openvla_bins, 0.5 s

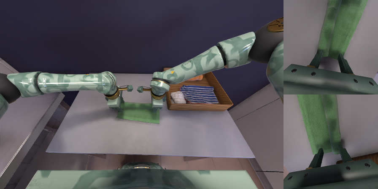R 72 68 552, -2 57 82, 1 -82 57, 49. L -117 67 552, 15 56 81, -1 82 -57, 49. Base. Head 0 52. Camera 1339, 0 -62 -79

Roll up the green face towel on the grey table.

128 110 138 78 127 128 123 128 111 138 78 127 128 124 128 128 128 128 128
